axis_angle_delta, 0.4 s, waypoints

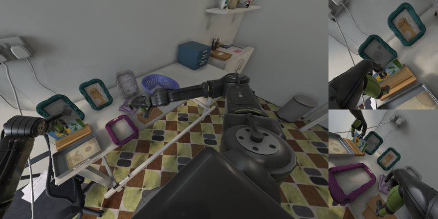R 509 -193 100, 26 12 -96, 87 41 29, 36, tips 15 11 114, 16 81 112, 6 44 74, -10 40 66, -21 40 60. L 628 151 101, 8 0 -100, -100 -2 -8, 27, tips 15 -26 124, 23 -68 126, 6 -68 125, -10 -41 66, -21 -39 60. Base. Camera 85 -51 577, 53 -43 -73, -63 -78 0

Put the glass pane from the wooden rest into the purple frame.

right position: 0.0 0.0 0.0; gripper: 3.3; thumb: 0.0 0.3 -0.3; index: 0.0 -0.2 -0.2; middle: 0.0 0.0 0.0; ring: 0.0 0.0 0.0; little: 0.0 -0.1 0.0
left position: 0.0 0.0 0.0; rotation: 0.32 -0.94 0.09 0.1; gripper: 1.7; thumb: 0.0 -0.6 0.0; index: 0.0 0.6 0.0; middle: 0.0 0.4 0.1; ring: 0.0 0.0 0.0; little: 0.0 0.0 -0.1
base: 0.0 0.0 0.0
